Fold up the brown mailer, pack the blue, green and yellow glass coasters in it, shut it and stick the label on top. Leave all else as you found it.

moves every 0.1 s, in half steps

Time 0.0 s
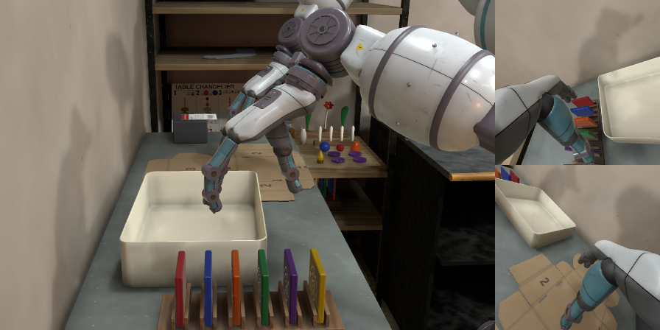C519 R508595601499600500410499456119t521486652i530630654m506630655e594453650 L504581451499600500590500544119t521513652i530370654m506370654e618554394

hold
Li499500500m500502500
Li497500500m500524498
Li494500500m500554482
Li493500499m502568454
Lm503550448
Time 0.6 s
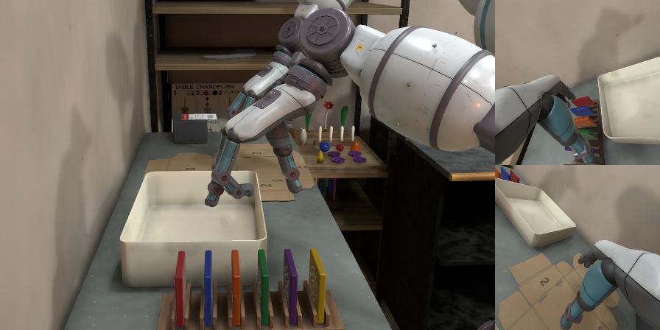C519 R508595601499600500410499456119t521486652i530630654m506630655e594453650 L504581451499600500590500544090t521514652i523373654m507434625e618554394

Lm502523461
hold
Lm500502492
Lm500500494
Ri499500500m500498500
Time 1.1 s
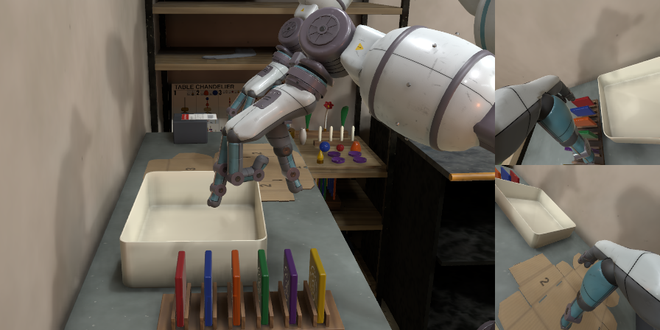C519 R508595601499600500410499456119t521486652i530630654m506630655e594453650 L504581451499600500590500544083t521514652i522375654m508445594e618554394

Ri497500500m500476498
Ri494500500m501446482
Ri493500499m502432454
Rm502449448
Rm502477461
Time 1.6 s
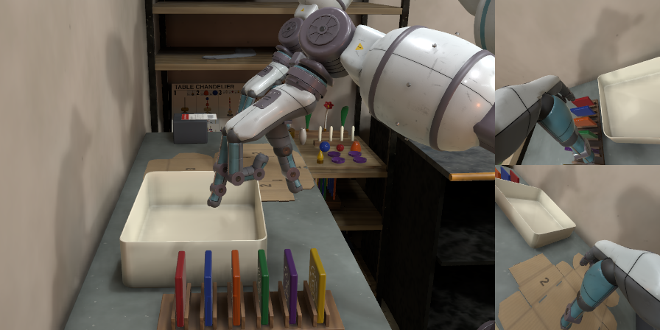C519 R508595601499600500410499456085t521486652i522626654m508557607e594453650 L504581451499600500590500544083t521514652i522375654m508445593e618554394

hold
Rm501498492
Rm500500494
R500492500 L500490500e500516511
R497472499499500503500e509484511 L498468501499500503500e500534532
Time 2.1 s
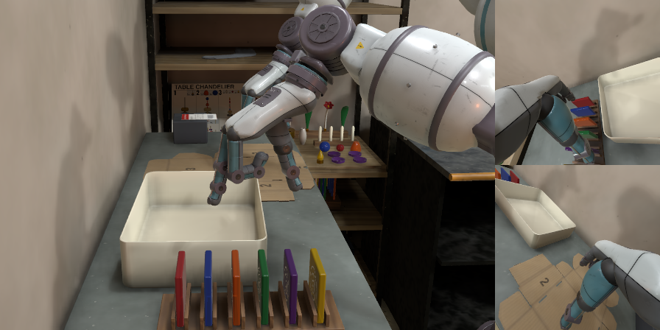C519 R508593600499600500410499456084t521486652i522625654m508555593e594453650 L504579451499600500590501544083t521514652i522375654m508445593e618555395

R497452499e515472520 L498446501e503532549
R500444500e513462516 L501440502e504520557
R503448501500500500500e509460511 L503448501498500501500e505514559
R500460500e505468511 L501464502e509514559
R500480500e495482515 L500486500499500498500e513514559
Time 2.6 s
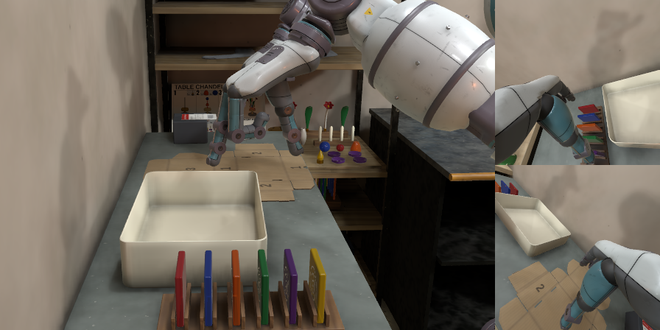C519 R508579601498600500410498456084t521486652i522625654m508555593e598443654 L504564451498600500590502544083t521514652i522375654m508445593e619561409

R500502500501500497500e492500512 L498512501500500496500e509532555
R501512502e494508507 L498520501e504532535
Re497506499
hold
hold
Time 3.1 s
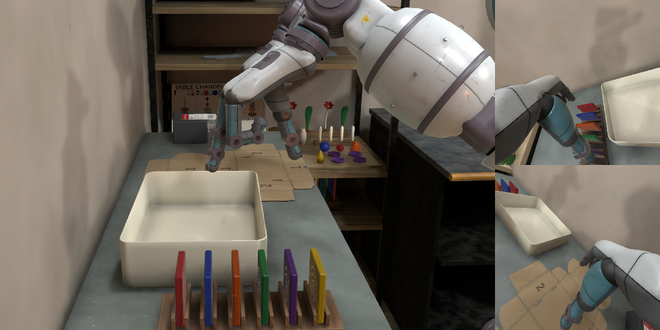C519 R508581601499600500410499457084t521486652i522625654m508555593e596443655 L504567451500600500590500544083t521514652i522375654m508445593e619565417

Rt500501500i499498500 L526506505504498500500t500499500i499502500
Rt500504501i499495500 L547514509507498501500t500496501i499505500
Rt500508501i499492500 L565522512511498500500t500492501i500508500
Rt500510501i500493499 L576522512513496499500t500490501i500507499
Rt500511500i500495498 L583524513514496498500t500489500
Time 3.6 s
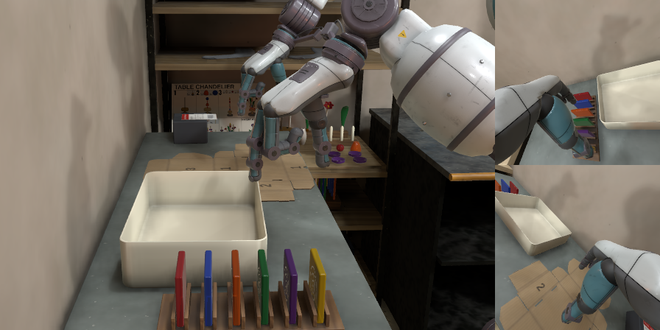C519 R508581601499600500410499457068t522496653i521614655m508555593e596443655 L519571454499600509589497546068t522504653i522386655m508445593e629575414

Rt500511500i500494499 L586526515514496497500t500489500i500506499e559544485
Rt500511500i500493500 L584528515514496497500t500489500i500507500
Rt500511500i500490500 L583528513514496498500t500489500i500510500
Rt500511500i500489500 L584530515516496498500t500489500i500511500
Rt500511500i500489500 L581526514514496497500t500489500i500511500
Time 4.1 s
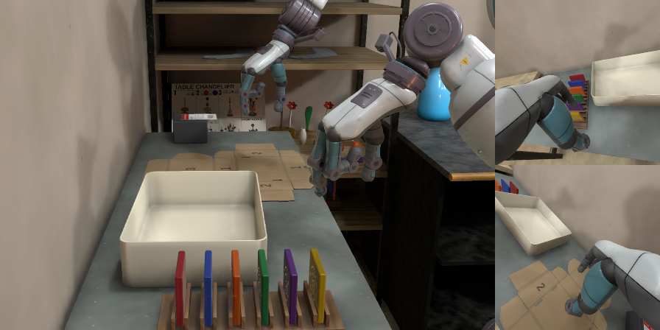C519 R508581601499600500410499457045t522512653i521601655m508555593e596443656 L542579459498597522587490549045t522488653i522399655m508445593e646588412

Rt500511500i501489500 L570522512512496497500t500489500i500511500
Rt500510500i501489500 L556516510510498498500t500490500i501511500
R500500500t500509500i501489500 L531510507t500491500i501512500
Rt500509500i501489500 Lt500491500i501512500
Rt500509500i501489500 L497500499501500497500t500491500i501511500
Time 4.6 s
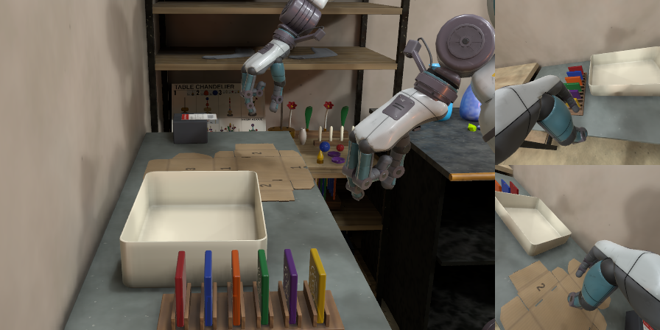C519 R508581601499600500410499457023t521526653i523584655m508555593e596443656 L552582461499596527586487549022t522474653i523416655m508445593e656594412

Rt500509500i500495500 L497500499t500491500i500505500
Rt500510500i500496500 Lt500490500i500504500
Rt500505499i501493499m500500499 Lt500495499i501508498m500500499
R498500501t500499500i500499500m500499500 Lt500501500i500501500m501500500
R496500502500502500500t499500500i500499500 Lt499500500
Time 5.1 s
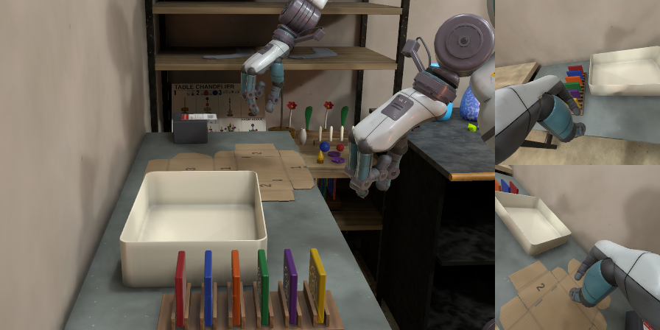C519 R508581601499600500410499457011t522534653i524577654m508554593e596443655 L552582461499596528586486549010t522466653i524424654m509445592e656594412

R493502505t500501500i500499500e507516517 Lt500499500i500499500
R492502506499504503500t501513497i502487496m500500497e511526528 Lt501487497i502512497m500500497e500496496
R492504506498506505500t500502500i500501500m500501500 Lt500498500i500499500m499500500
R489502505498506505500t500503500i500499500m500501500 Lt500497500i500502500
R490508506499506503500t499496502i498509503m500500502e506534526 Lt500504502i499493502
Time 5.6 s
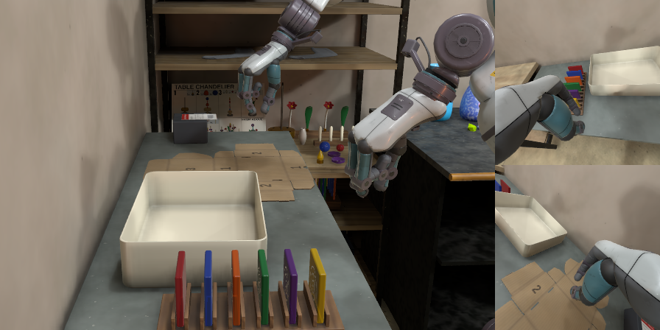C519 R506582602497600499408496461005t521539653i524574654m508555592e598450662 L552582461499596528586486549005t522461653i524425654m508445592e656593411

R484506504499506503500t500498501i499504501e508540531 Lt500502501
R484508504499506503500e511548537
R486510502497508503500e511556539
R487514499496508502500e509564537
R486514497496508502500e511568539
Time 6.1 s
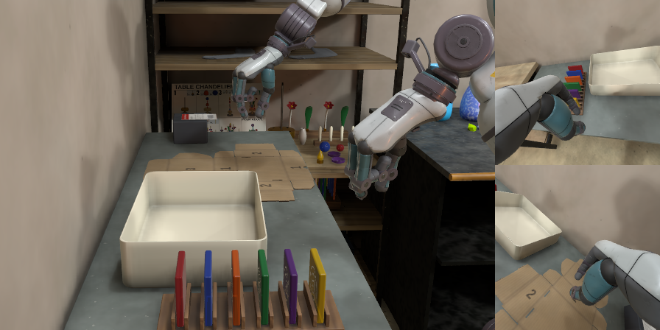C519 R501584602495600497406494467008t521538653i523578655m508554593e601463671 L552582461499596528586486549008t522462653i524423655m508445593e656594411

R486514493496508502500e507572534
R486518486497506499500e505578533
R486518482497506499500e503584529
R488518477497506497500e502590525
R490520470497504497500e497590519
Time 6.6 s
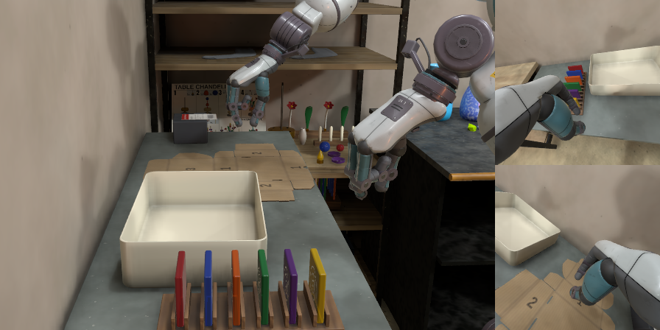C519 R498589598496600494404495473008t521538653i523578655m508554593e602485679 L552582461499596528586486549008t522462653i524423655m508445593e656594411

R489518463497502497500e491588510
R493518455495502493500e490590506
R494518448495500493500e484592498
R494512442495496493500
R498514436494496492500
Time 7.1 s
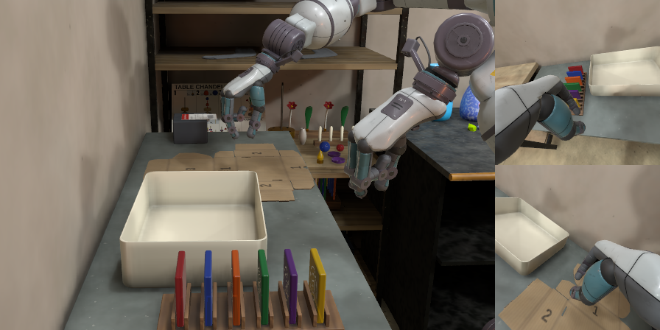C519 R497594584503599489404500472008t521538653i523578655m508554593e598509679 L552582461499596528586486549008t522462653i524423655m508445593e656593411

R498510432494494492500e475584480
R499504429495492493500
R501500424497490493500
R507500422498488490500
R507494422497486493500
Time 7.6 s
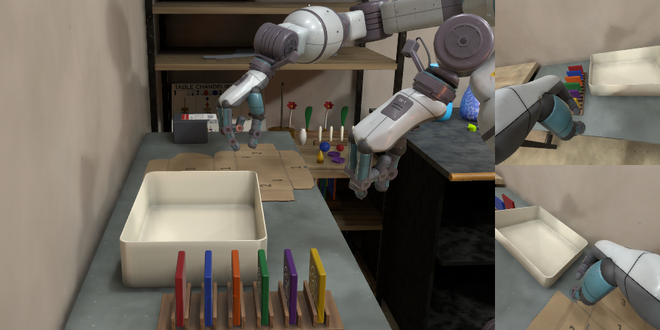C519 R498594563512598486407507464008t521538653i523578655m508554593e590532671 L552582461499596528586486549008t522462653i524423655m508445593e656593411

R508490423497484493500 L500500500
R509488423497484493500
R512486424498484494500
R514484427500484494500
R513480432500484494500
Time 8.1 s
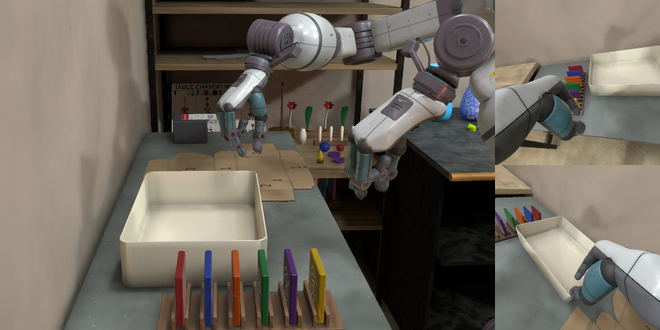C519 R501590543520597487414512450008t521538653i523578655m508554593e580547658 L552582461499596528586486549008t522462653i524423655m508445593e656593411

R515480436498484496500
R514480440498484496500e473534455
R515480446498486496500e475532454
R513482453499488498500e477522460
R509480459499488498500e481514465
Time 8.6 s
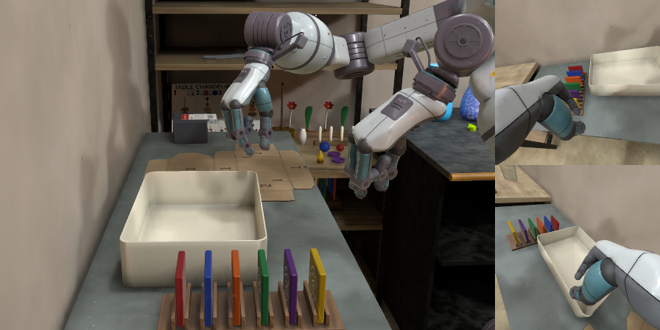C519 R505585528524596490422513439008t521538653i523578655m508554593e572554646 L552582461499596528586486549008t522462653i524423655m508445593e656594411

R510486466499490498500e483512470
R508486473499492498500e486510476
R507492480499494498500
R505492487500496500500
R502496495
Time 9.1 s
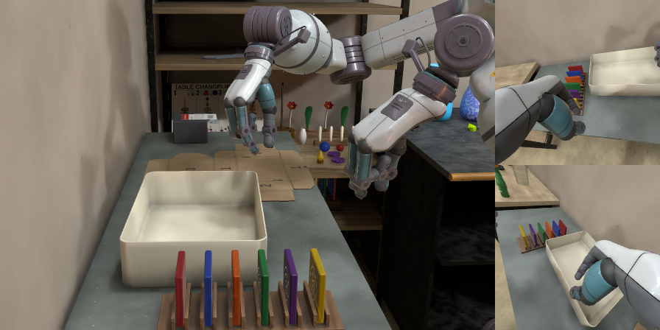C519 R507582522526596491426514434008t521538653i523578655m508554593e569557640 L552582461499596528586486549008t522462653i524423655m508445593e656594411

hold
R500500500
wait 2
Le499506509
Le497524534
Le493538557
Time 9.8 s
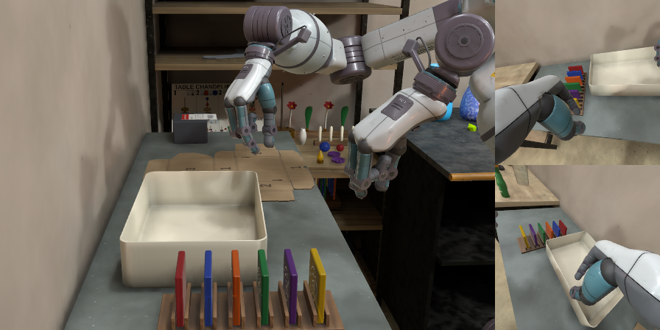C519 R507582522526596491426514434008t521538653i523578655m508554593e569557640 L552582461499596528586486549008t522462653i524423655m508445593e655596414

L499500503e493542568
Le491538568
Le489534569
Le490532571
Le490528571
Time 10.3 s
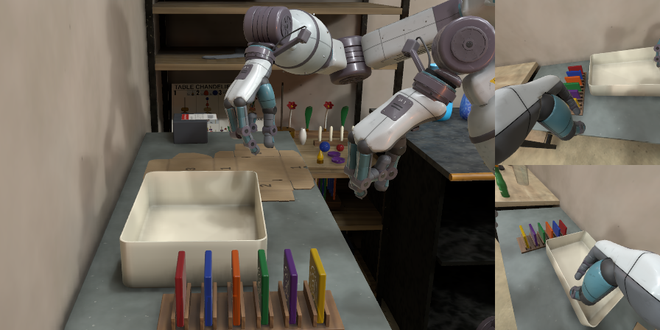C519 R507582522526596491426514434008t521538653i523578655m508554593e569557640 L552582461499596528586486549008t522462653i524423655m508445593e653606433

Le492516549
hold
hold
hold
B500499497
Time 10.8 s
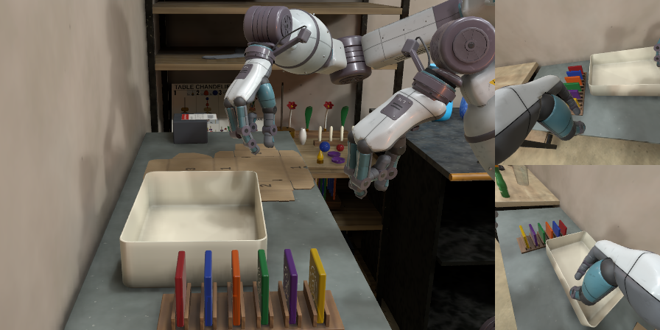C519 R507582522526596491426514434008t521538653i523578655m508554593e569557640 L552582461500596528586486549008t522462653i524423655m508445593e652608439

B498495487
B496489472
B494483458
B493479446
B491475437
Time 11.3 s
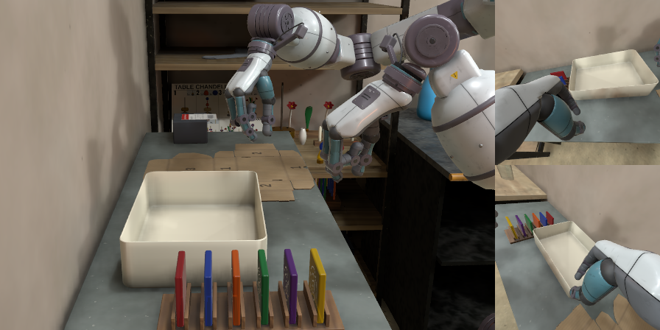C519 R506582551525596488419514443008t521538653i523578655m508554593e582557660 L544582484503596528591486539008t522462653i524423655m508445593e641608451

B490473431
B489472428
B489472427
B490474430
B491476436
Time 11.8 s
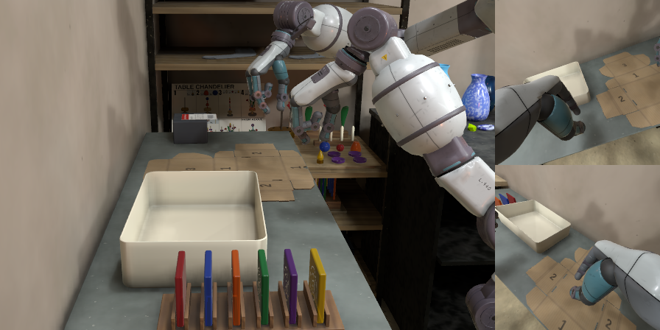C519 R518582616521596481407514467008t521538653i523578655m508554593e620557700 L536582542510596526598486513008t522462653i524423655m508445593e621608483

B492479445
B494483456
B496488469
B498494484
hold
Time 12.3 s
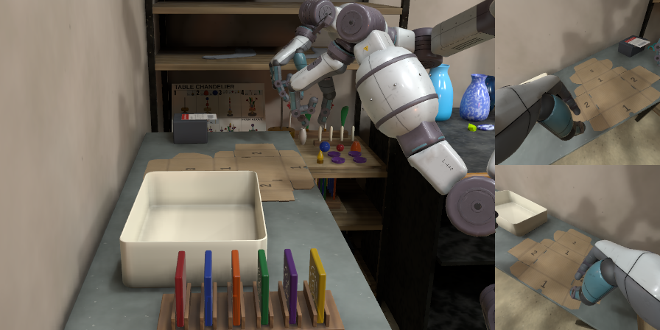C519 R532582649517596478403513481008t521538653i523578655m508554593e645557717 L539582573514596523599486498008t522462653i524423655m508445593e613608502

hold
hold
hold
R502500504
hold
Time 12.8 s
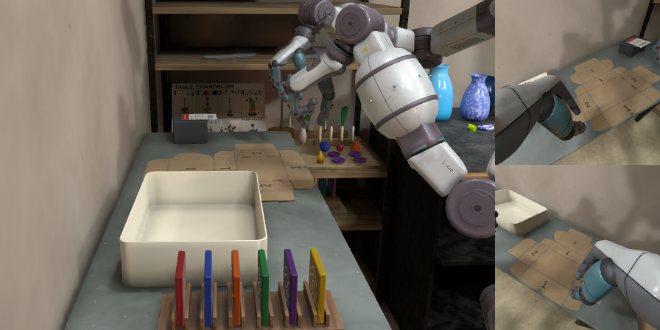C519 R531582648518596479403514481008t521538653i523578655m508554593e644557717 L538582572514596524599486499008t522462653i524423655m508445593e614608502

hold
hold
R501520491 L499522498e506500474
R504544483 L500546500e514502449
R507566475 L501568497e529514454
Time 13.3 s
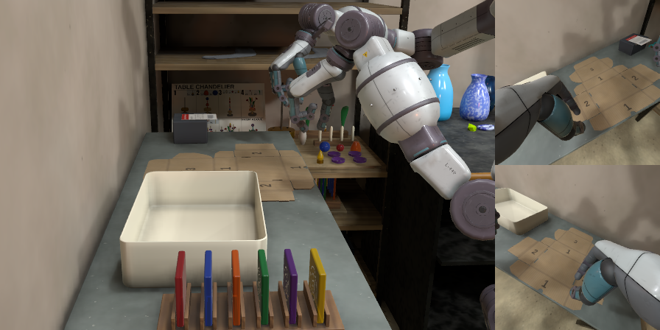C519 R532587646518596479403514481008t521538653i523578655m508554593e645558716 L538587572514596524599486499008t522462653i524423655m508445593e615608497

R507576469 L499578498e544524471
R509580468 L500586500e552526479
R507580469 L500586500
R508582471 L502586499
R506582474 L501582497
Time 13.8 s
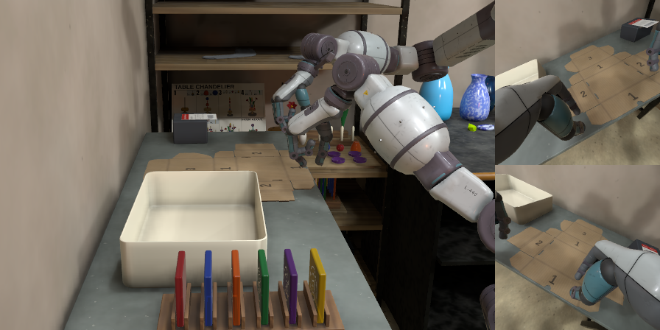C519 R534608638518596479403514481008t521538653i523578655m508554593e647568712 L538610572514596524599486498008t522462653i524423655m508445593e627614490

R504574483 L499570498
R501564493500502500500 L500560500
R501550497 L501546502
R501538502 L503536501
R501522502 L500520500
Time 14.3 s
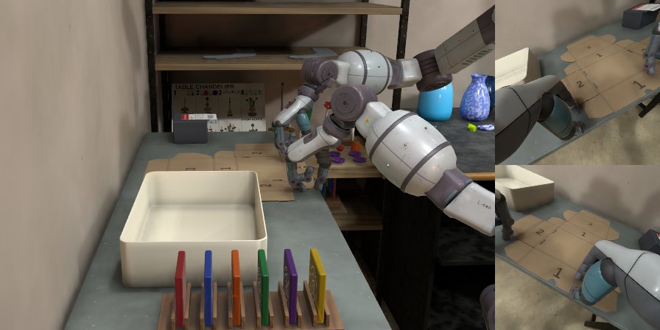C519 R534623635518596479403514482007t521538653i524576654m508554593e649574709 L538624572514596524599486498007t522462653i524423655m508445593e635617488

L502512499500502500500
Ri500503501 Li499497500
hold
Ri499504501 L501512502
R504516498i499505501 L500508511i499497501
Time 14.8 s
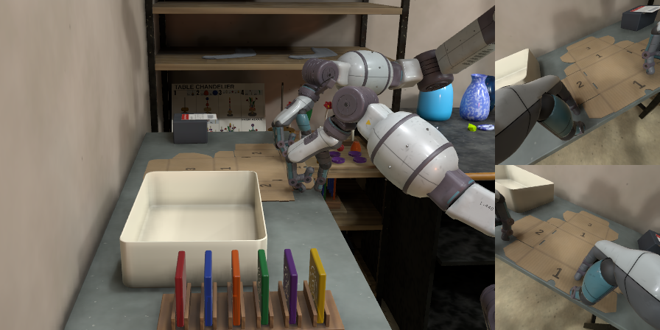C519 R534623635516596478402513482007t521538653i524576654m508554593e650574709 L538624572513596524599488498007t522462653i524423654m508445593e635617488

R503520497 L501506519i499496502
Ri499506502 L499506524
L498504522i499495502
Ri499507502 L498498516i499494501
Ri499508502 L497488508
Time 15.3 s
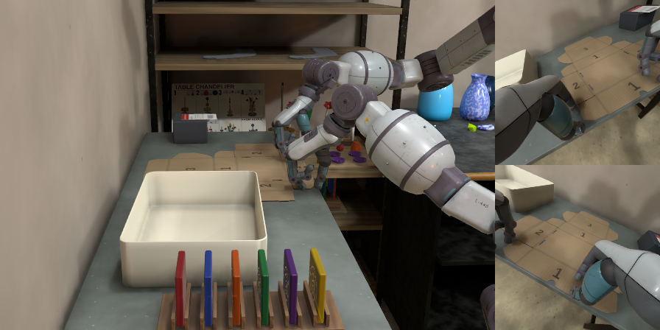C519 R533623635516596479402512482007t521538653i524575654m508554593e650574709 L539624575513596524599487498007t522462653i523423655m508445593e634617491

Ri498509502 L496478510i499494501
L495468513
Ri498510502 L496464521
Ri498510502 L495464530e471488518
Ri498511502 L493468542e458482509
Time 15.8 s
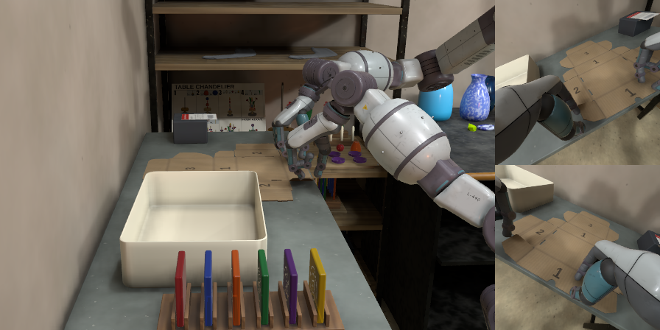C519 R534623635516596479402512482007t521538653i524576654m508554593e650574709 L538616578513596524599487499008t522462653i523422655m508445593e629616494

L494478550e451476501
Ri498511502 L494494559501502497500e451476503
L495510567e458478509
L498528570i498492502e471488518
Ri498511502 L501548565i498490502e478492515
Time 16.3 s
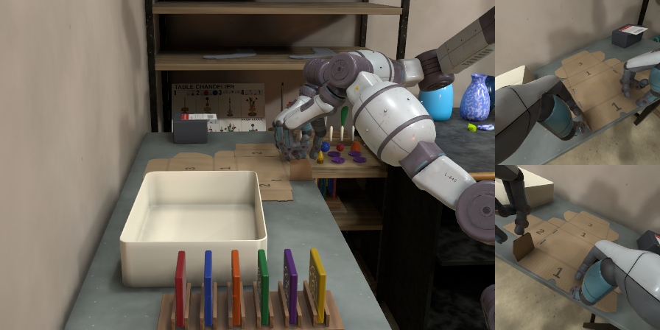C519 R534623635516596479402512482008t521538653i523577654m508554593e650574709 L536609591511596525599489499006t522462653i524426653m508445593e616609496

L500568554i498489503e484494504
L500582537i497489503e498502505
Ri498512503 L491548525i499496501e504502509
R502514499 L495542515i499499500e511504506
R502484506i498514503 L500532506i500500499e511504500
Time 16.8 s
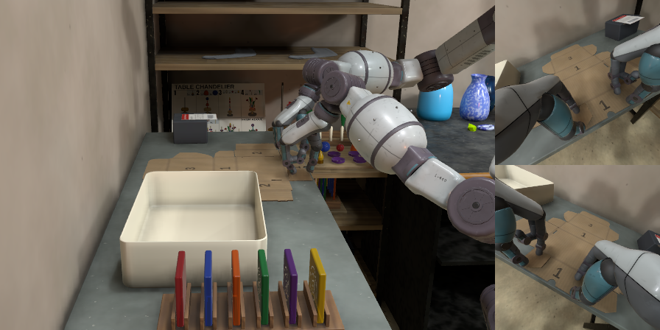C519 R534623635516596479402513482008t521538653i523577655m508554593e650574709 L535622600513596524599488498010t522462653i523418656m508445593e615609498

R498456516 Li500499500
R490458549i500501500
R490482580i501492498 Li500500501
R493500594i501490498 Li499499501
R492500596
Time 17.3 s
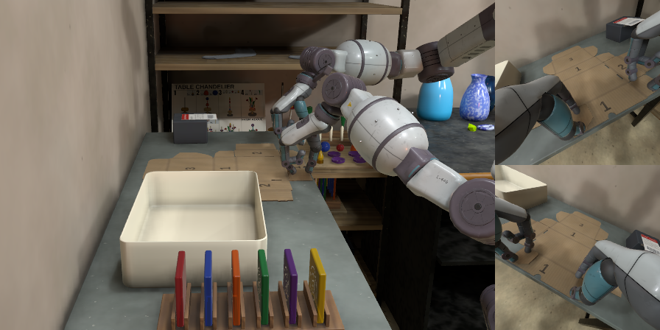C519 R533616650518596479403514482010t521538653i523582655m508554593e652567715 L535622600511596525599489499009t522462653i523420655m508445593e616609497

R489502595
R488510587
R492530564e511488511 Li499500500
R495546535
R496544512 Li500501500
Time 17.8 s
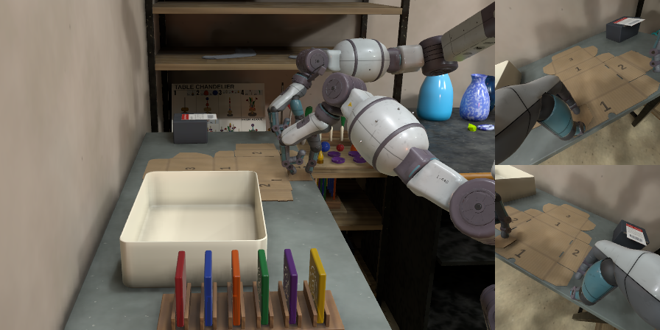C519 R531621668518596478403514482009t521538653i523579655m508554593e656563718 L535622600511596525599489499009t522462653i523420655m508445593e616609497

R497530503
R498516501
hold
Li500501500
hold
R502512499 Li500502500
